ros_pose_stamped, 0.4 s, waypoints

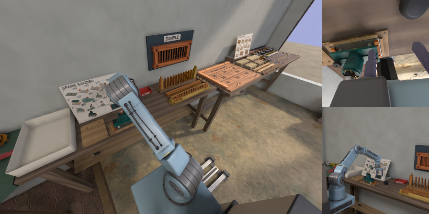R 678 17 110, 0 0 -100, 2 -100 0, 67. Base. Camera 9 141 682, 61 -38 -70, -53 -85 0
pose: {position: {x: 0.6780, y: 0.0175, z: 0.1105}, orientation: {x: 1.000, y: 0.010, z: 0.000, w: 0.001}}
gripper: {position: 0.0674}
base: {forward: 0.0000, left: 0.0000, turn_left: 0.000}

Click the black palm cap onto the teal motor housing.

pose: {position: {x: 0.7242, y: -0.0529, z: 0.0482}, orientation: {x: 1.000, y: 0.008, z: 0.000, w: -0.002}}
